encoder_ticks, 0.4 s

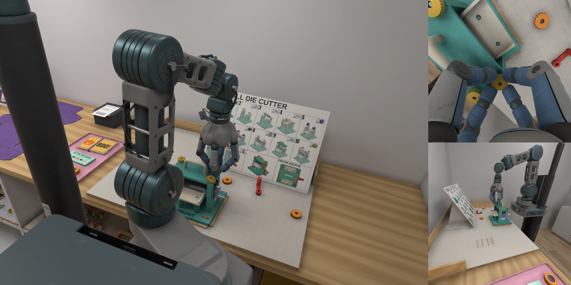R joints -62 72 -3 125 2 58 70, 414 89 171, -2 -2 -100, 13 -99 2, 18, tips 0 -18 156, 18 0 156, 0 19 157, -19 0 157. Torso joints 580. Base. Camera -286 -153 711, 80 29 -52, 37 -93 5
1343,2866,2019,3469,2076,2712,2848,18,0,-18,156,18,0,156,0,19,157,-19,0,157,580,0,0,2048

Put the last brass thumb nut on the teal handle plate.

1332,2876,2029,3461,2076,2712,3153,4,0,-16,155,13,-1,154,0,16,156,-15,-1,155,580,0,0,2048
